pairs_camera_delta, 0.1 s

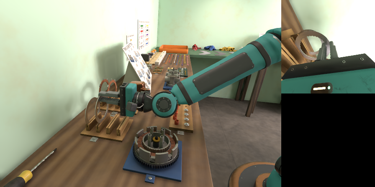R -136 11 598, -97 -12 21, 2 -92 -40, 12. Camera 371, 1 -92 -39

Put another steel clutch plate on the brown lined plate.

position x=+11 y=-35 z=-27 rotation rx=-3.6 ry=-3.2 rz=-5.3 grip=-12
